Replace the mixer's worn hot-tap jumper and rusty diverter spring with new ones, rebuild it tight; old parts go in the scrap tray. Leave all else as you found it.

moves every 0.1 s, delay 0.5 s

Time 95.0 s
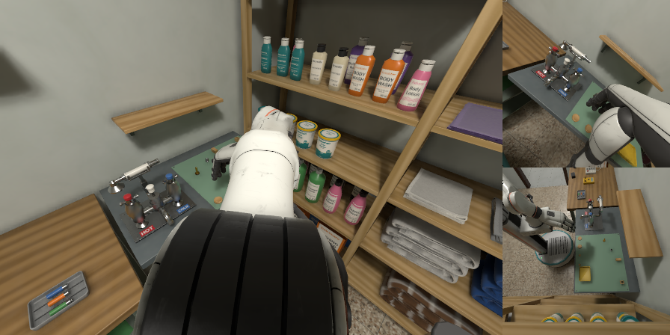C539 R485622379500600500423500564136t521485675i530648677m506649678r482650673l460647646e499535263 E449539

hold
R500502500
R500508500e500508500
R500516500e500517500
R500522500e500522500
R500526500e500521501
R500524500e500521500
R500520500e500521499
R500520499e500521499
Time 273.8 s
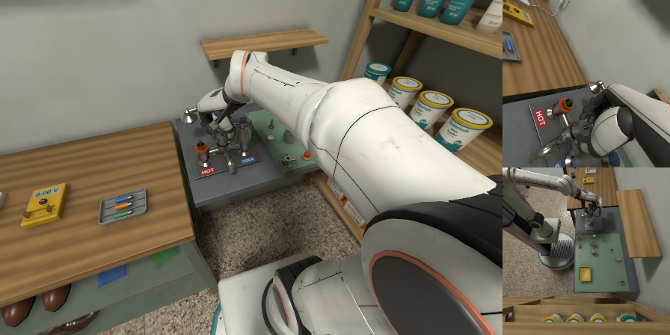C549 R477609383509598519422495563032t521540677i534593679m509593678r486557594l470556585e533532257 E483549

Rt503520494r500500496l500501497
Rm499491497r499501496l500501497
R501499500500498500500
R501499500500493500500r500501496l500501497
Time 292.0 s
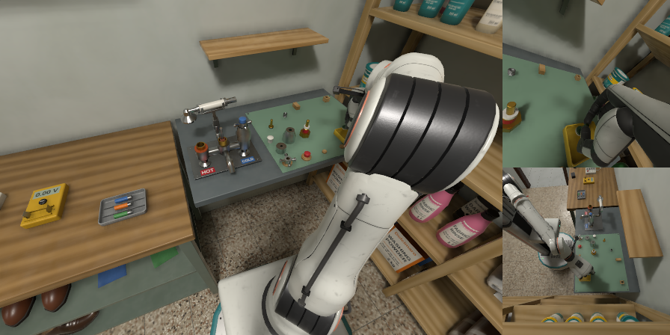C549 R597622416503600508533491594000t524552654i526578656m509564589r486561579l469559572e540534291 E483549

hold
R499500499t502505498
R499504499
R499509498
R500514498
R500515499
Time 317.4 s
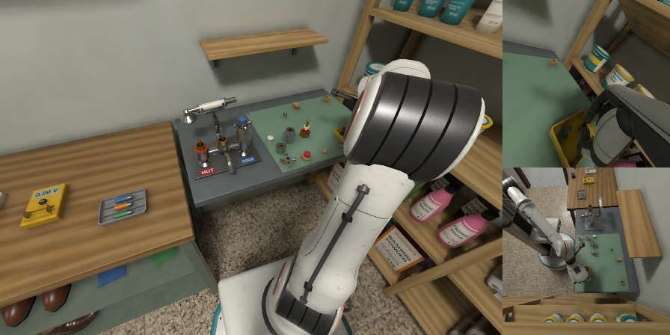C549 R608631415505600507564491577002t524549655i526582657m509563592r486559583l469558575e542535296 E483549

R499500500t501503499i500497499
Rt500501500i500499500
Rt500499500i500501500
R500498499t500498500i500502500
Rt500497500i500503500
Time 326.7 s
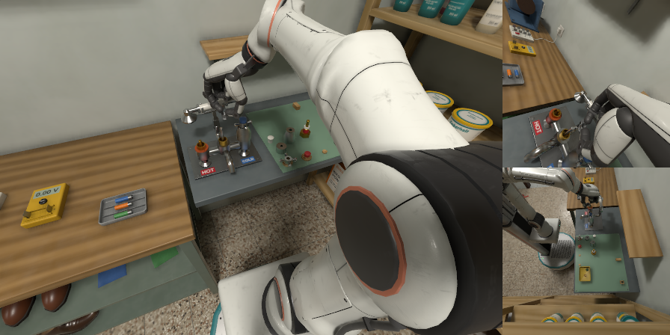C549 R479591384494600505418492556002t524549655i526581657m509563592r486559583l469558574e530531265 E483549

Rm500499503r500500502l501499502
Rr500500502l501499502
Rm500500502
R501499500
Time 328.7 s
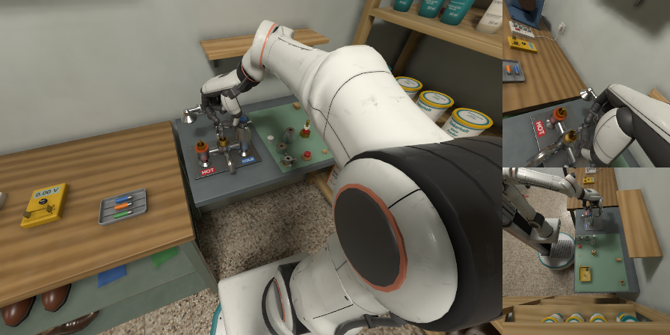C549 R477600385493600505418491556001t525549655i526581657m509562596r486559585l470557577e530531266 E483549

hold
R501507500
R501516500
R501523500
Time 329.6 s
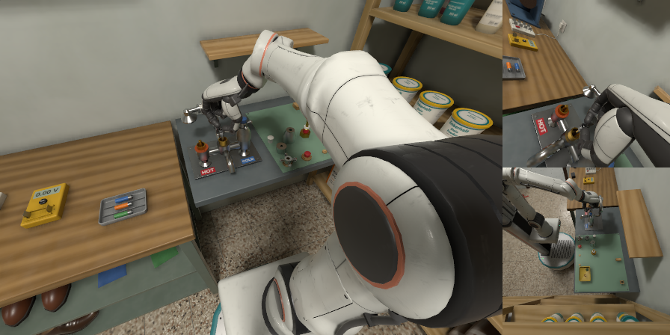C549 R477606385493600505418491556001t525549655i526581657m509562596r486559585l470557577e530531267 E483549

hold
hold
hold
hold
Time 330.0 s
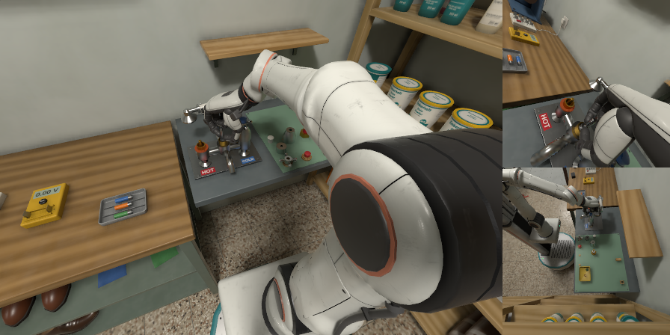C549 R477614384493600505418491556001t525549655i526581657m509562596r486559585l470557577e529531268 E483549

hold
R501500500t500502499r500500501
Rt500501500i500499500
Rt500499500i500501500r500500499
Rr500500499
Rt500498500i500502500
Rt500497500i499503500
Rt500495500i499506500m500500502r500500502l500500501
Rt500497500m500500503r500500503l500499502
Rt500499500r500501504
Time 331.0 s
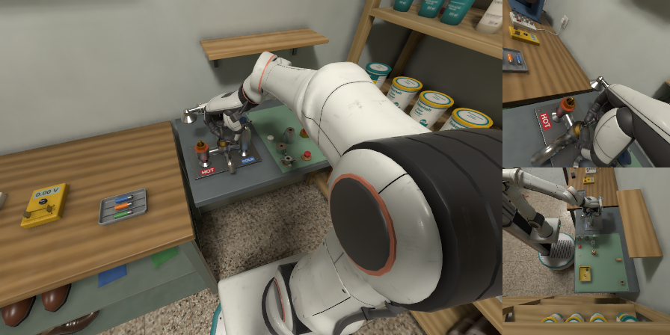C549 R478614384493600505418491556002t525549655i526581657m509562596r486559585l470557577e529531268 E483549

R500498500m499500503r500500503l500500502
R500491500m499500503r500500503l501500502
R500481499m500500503r500500503l501500502
R501466499m500500503r500500503l500500502
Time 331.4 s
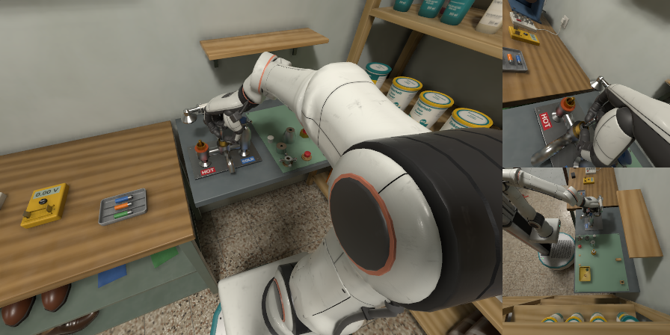C549 R478614384493600505418491556008t524545655i525586657m509562597r486559586l469557578e529531268 E483549

R501455500m500500503r500499502l500500502
R501448500m500500503l500500502
R500451500r500499501l501500502
R500462500m500500502r500499501l501499502
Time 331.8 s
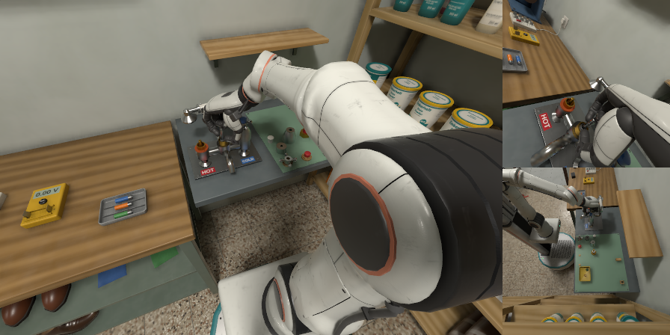C549 R477611384493600505418491556010t524544655i525588657m509562601r486559590l469556581e530531267 E483549

R500476500
R501489500
R501497500
hold
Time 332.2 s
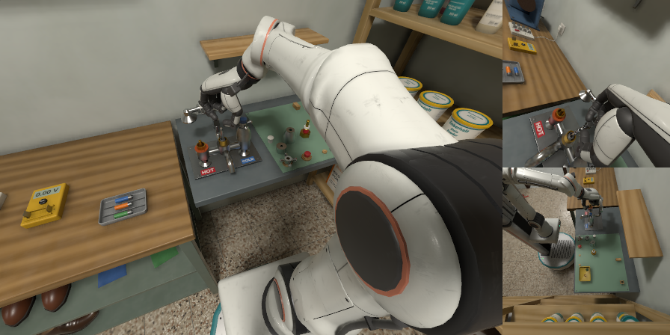C549 R478592384493600506418491556009t524544655i525589657m509562604r486558593l469556583e530531265 E483549

R500499500
hold
Rt500496506i499507508m499500506
Rt500480518i500525519m498505529
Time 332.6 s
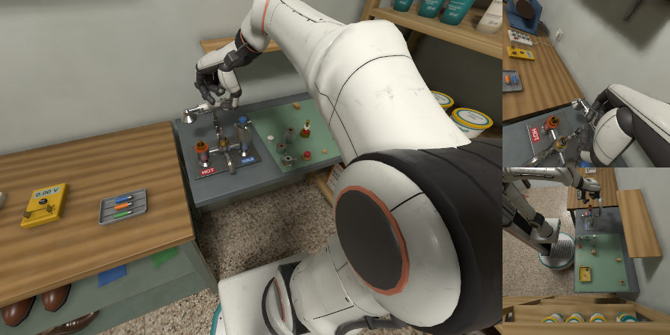C549 R478583384493600505418491556009t524544655i525589657m509561605r486557594l470555585e530531266 E483549

Rt500462522i503544520m497535559
Rt499453514i506543511m498567561
Rt497461502i505530501m501578538
Ri507514498m503547511
Rt498491498i505506498m503525501
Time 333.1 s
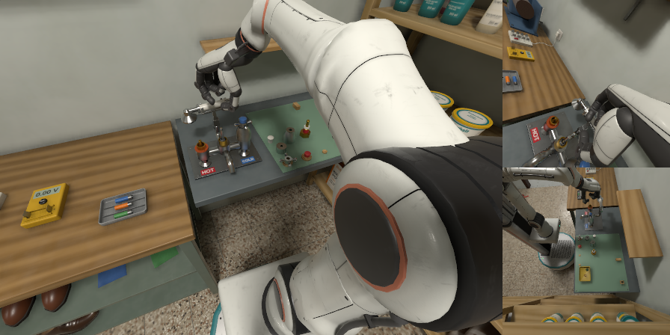C549 R477583384493600505418491556021t524538663i524599668m508561616r486557594l470555585e530531266 E483549

Ri503503499m501509500
Rt500499500
hold
R502500500t500502501i500494501m500497500
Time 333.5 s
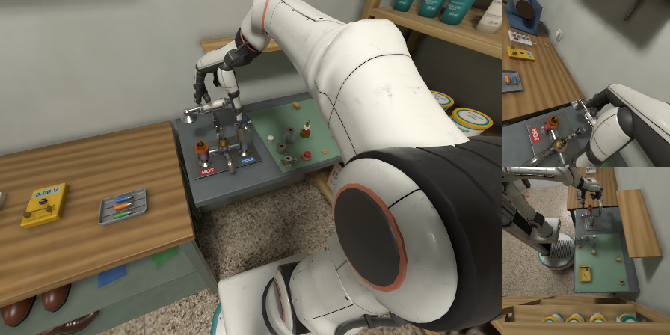C549 R477583384493600505418491556134t522487676i531646678m508640678r486557594l470555585e530531266 E483549

R508499501500499500500t500508502i500488501m500492500
R516499502501498499500t500511502i500486501m500489500
R529499504503496498500t500514501i500488500m500489500
R541500505504494497500t500511500i500489500m500488500
R548503507504494497500t500508499i500489500m500488500
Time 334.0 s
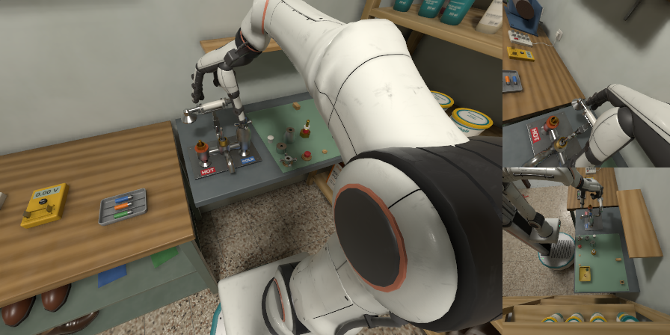C549 R478583385493600505418491556136t521485675i534647677m509648678r486557594l470555585e530531266 E483549

R550507507504494496500t500509499i500489500m500488500
R549512507504493496500t500510500i500489500m500488500
R548517507504493496500t500511500i500489500m500488500
R547524507503494496500t500511500i500488500m500488500
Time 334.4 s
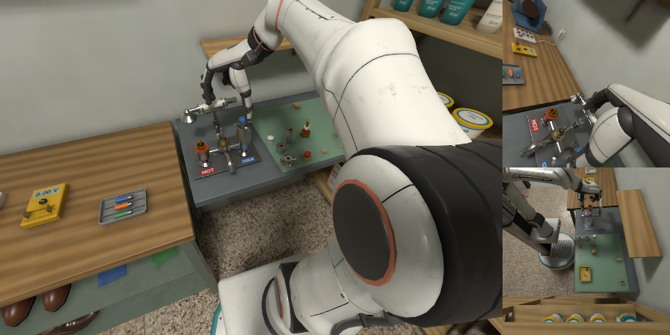C549 R489583386495599509415491551110t522501677i534629678m509634678r486557594l470555585e529531266 E483549

R543529506503495496500t500510500i500488500m500488500
R537536505503495496500t500510500i500489500m500488500
R530541503502496496500t500510500i500494500m500489500
R521545502501497497500t500510500i500496500m500494500
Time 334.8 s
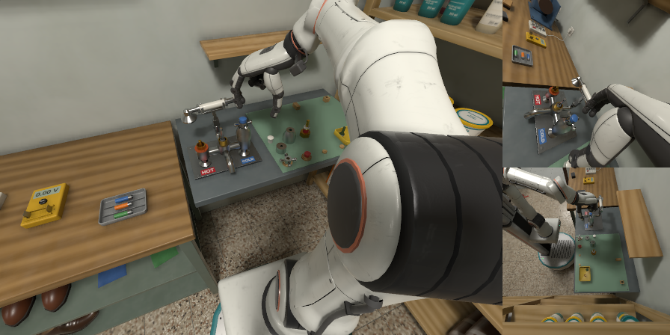C549 R511588390498599516409491541083t522512677i534615678m509618678r486557594l470555585e528531269 E483549

R513543501t500500499i500498500m500499500
R506534500t500503499i500496499m500497499r500500497l500501497
R502521499501500499500t500503500i500500499m500499500r499500500l500501500
R500509499i500501500r500500501l500500501
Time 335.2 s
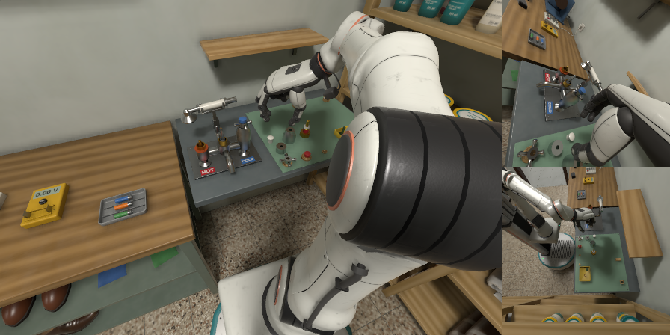C549 R527603392501598521406493534055t521525677i534601678m509603678r486557594l470555585e530531275 E483549

Rt500499500
Rt500502499i500499500m500498499r500500499l501500499
Rt500502500i500500501m500501500r499500500l501500500
Rt500503500i500499500m500499500r500500499l500500499
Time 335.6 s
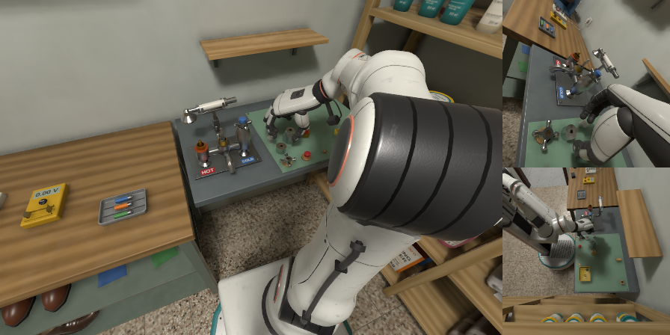C549 R531617393502598521406494533047t522530676i534598677m509599678r486557592l470556583e531531278 E483549

Rt500505500i500498500m500498500r500500496l500500497
Rt499500501i500500499m500501500r500500501l500500501
Ri500501500r500500502
Rm500502500
hold
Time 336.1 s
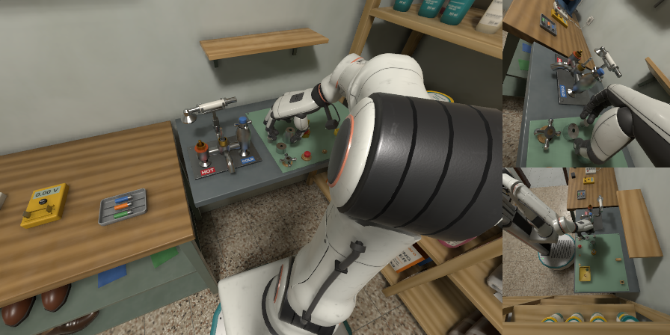C549 R531618393502598522406495533045t522533676i534599678m509599678r486557594l470556584e531531278 E483549

R500501500
R500507500
R499514500
R499521500
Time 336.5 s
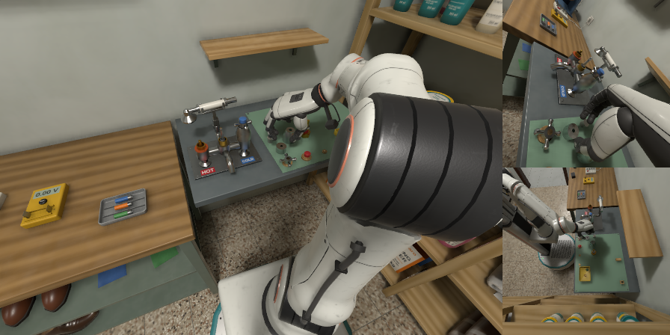C549 R531618393502598522406495533045t521533677i534599678m509600678r486557594l470556585e531531278 E483549

R500525499
R500520499500499500500
R500511499
R500504499500500500500
hold
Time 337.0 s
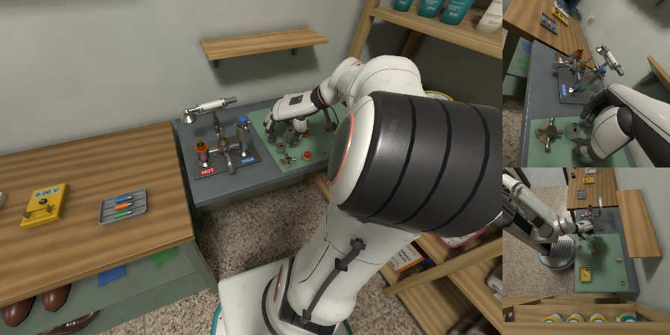C549 R530623393502598521406495533045t521533677i534599678m509600678r486557594l470556585e532531280 E483549

hold
hold
Rt500507499i500495500m500495500
hold
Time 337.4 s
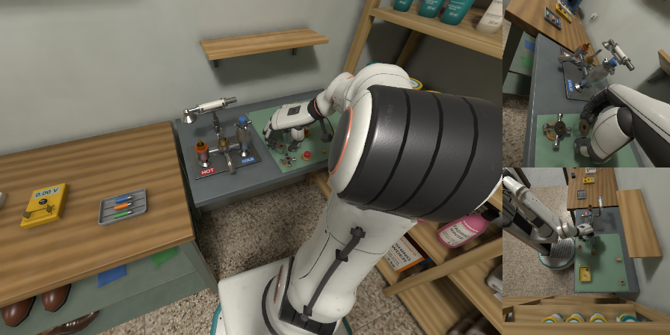C549 R531630393502598521405495532045t521533677i534599678m509600678r486557594l470556585e532531282 E483549

Rt500506500i500495500m500495500
Rt500503500i500495500m500495500
Rt500498500i500499500m500495500
Rt500501500i500499500m501500500
Rt501510498i499496499m500498499r500500498l501500498
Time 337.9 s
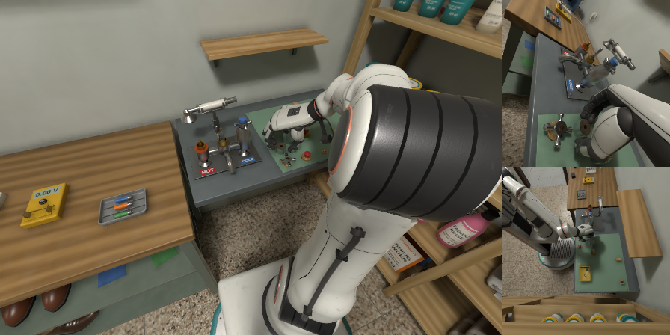C549 R531630393502598521406495533039t521537677i534597678m509597678r486557594l470556585e532531282 E483549

Rt502518496i499492498m500495498r500500496l501500496
Rt502516496r500500496
Rt501515496i499491497m500493497r500500496l501501496
Rm499492497r500500496l501501496
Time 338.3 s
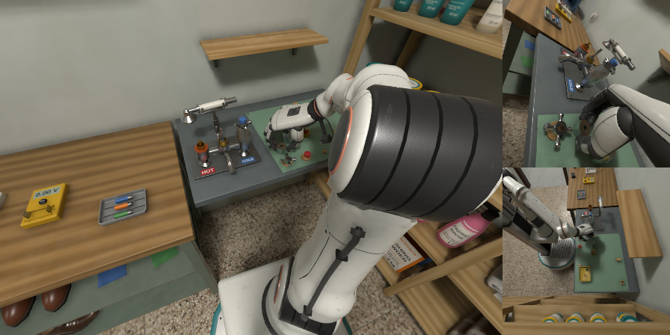C549 R531630393502598521406495533033t521538677i534593678m509592678r486557594l470556585e532531282 E483549

Rt501515496r500500496
Rt502516496i499491498r500501496l500501497
Rr500501496l500501497
Rt502517496r500501496l500501497
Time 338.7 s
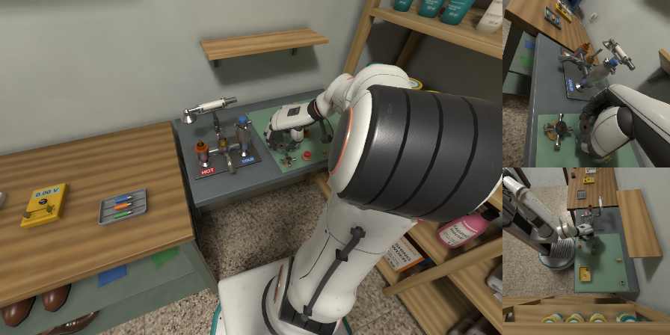C549 R531630393502598521406495533030t521542676i534593678m509593678r486557590l470556581e532531282 E483549

R500495500i498490497r499501496l500501497
R500488500t502518495l500501497
R498477498m500492497r499502498l500501498
R495464495500501500500t502519495i498489497
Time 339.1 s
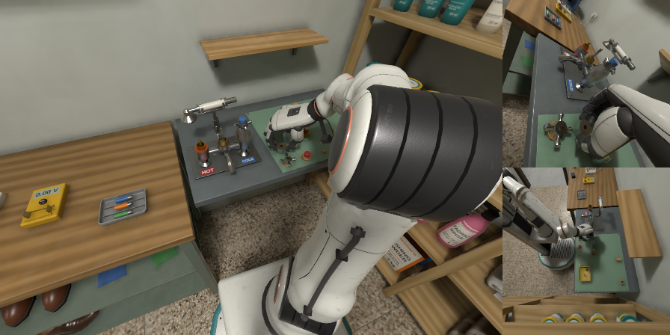C549 R531630393502598521406495533030t521542676i534593678m508592677r486557585l470557577e532531282 E483549

R490456490
R484454486499502500500t502520494m500491497r500502499
R477457484499503500500i498488497
R471459483499504500500
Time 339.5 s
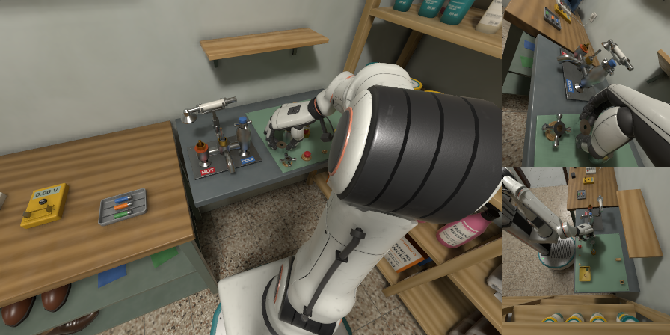C549 R530627393502598521406495533029t521542676i534593678m508592677r486558581l469559573e532531280 E483549

R466463484499504501500
R462467486499505501500
R458471489499505501500
R455475491499505501500
